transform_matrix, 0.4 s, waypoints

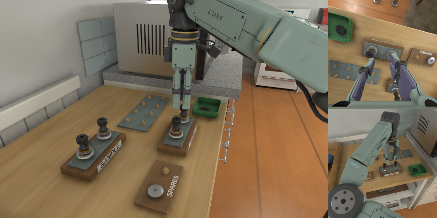R 702 40 127, 0 0 -100, -15 99 0, 40. Camera 620 544 369, 22 -85 -48, -97 -26 1
matrix: -0.988 -0.154 -0.003 0.702 -0.154 0.988 0.000 0.040 0.003 0.000 -1.000 0.127; gripper: 0.040

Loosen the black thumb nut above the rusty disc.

matrix: -0.987 -0.159 -0.003 0.707 -0.159 0.987 0.002 0.079 0.003 0.002 -1.000 0.114
